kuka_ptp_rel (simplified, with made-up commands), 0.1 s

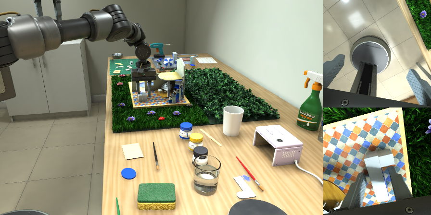R joints 96 11 -126 48 -66 28 86, 676 -248 805, 0 0 -100, -70 71 0, 40. L joints 157 -2 -123 101 -37 59 -158, 404 0 1153, 0 0 -100, 0 -100 0, 110. Torso joints 646. Camera -235 -986 1246, 75 52 -40, 57 -82 0

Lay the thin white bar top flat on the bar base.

R: PTP_REL {A1 0.24, A2 0.11, A3 0.10, A4 0.23, A5 -0.17, A6 -0.01, A7 0.01}
L: PTP_REL {A1 0.03, A2 0.02, A3 0.04, A4 0.05, A5 -0.01, A6 -0.01, A7 0.04}
